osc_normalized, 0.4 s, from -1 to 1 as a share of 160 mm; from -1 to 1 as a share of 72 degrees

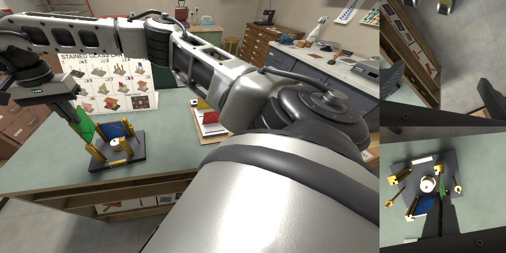R 515 -74 210, 0 0 -100, 60 80 0, 2. L 237 149 300, 0 0 -100, 0 100 0, 110. Base. Head -53 47. Camera 88 -64 462, 41 -55 -73, -80 -60 0

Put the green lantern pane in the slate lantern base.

[0.001, 0.000, -0.042, 0.000, 0.000, 0.000, 0.99, 0.000, 0.000, 0.000, 0.000, 0.000, 0.000, -1.00, 0.000, 0.000, 0.000, 0.000, 0.000]
